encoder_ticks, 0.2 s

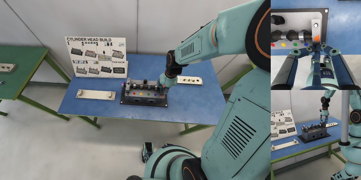R joints -9 16 123 -2 34 132, 377 64 158, -1 0 -100, -52 -86 0, 7, tips 0 -11 146, 11 3 147, -7 10 146. Torso joints 283. Base. Camera 38 215 736, 49 3 -87, 7 -100 0
1942,2234,3445,2025,2434,3551,7,0,-11,146,11,3,147,-7,10,146,283,0,0,2048

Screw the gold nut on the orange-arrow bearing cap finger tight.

1942,2234,3443,2026,2439,3594,15,0,9,134,-18,-6,127,13,-12,127,283,0,0,2048
